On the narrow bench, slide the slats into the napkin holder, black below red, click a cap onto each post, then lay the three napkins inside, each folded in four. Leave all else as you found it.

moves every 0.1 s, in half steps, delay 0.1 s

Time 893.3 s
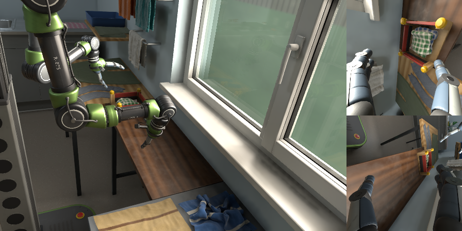C528 R482663516456557569487419558126t500425645i512574646m488574646e427610450 L428645624568565535442576471126t500575645i512426646m488426646e365610532

hold
L499498498
hold
hold
hold
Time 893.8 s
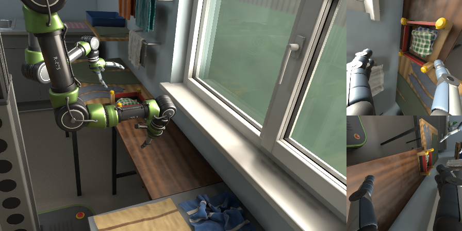C528 R482663516456557569487419558126t500425645i512574646m488574646e427610450 L428645624568564535443577471126t500575645i512426646m488426646e365610532

hold
hold
hold
hold
hold
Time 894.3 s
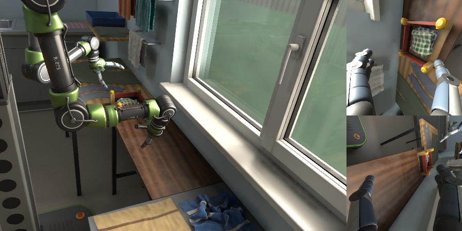C528 R482663516456557569487419558126t500425645i512574646m488574646e427610450 L428645624568564535443577471126t500575645i512426646m488426646e365610532

done
